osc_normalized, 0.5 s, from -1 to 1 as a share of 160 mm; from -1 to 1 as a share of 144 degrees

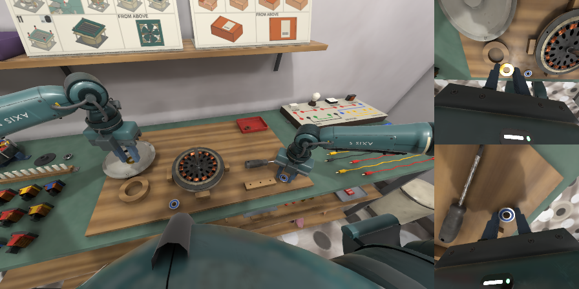R 360 -342 33, 0 0 -100, -70 -71 0, 33. L 447 179 182, 0 0 -100, -21 -98 0, 28. Base. Camera 109 -18 520, 70 -16 -70, -22 -98 0

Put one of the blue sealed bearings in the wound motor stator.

[0.077, 0.218, 0.358, 0.000, 0.000, 0.032, 0.58, 0.000, 0.000, 0.000, 0.000, 0.000, 0.000, 0.64, 0.000, 0.000, 0.000]
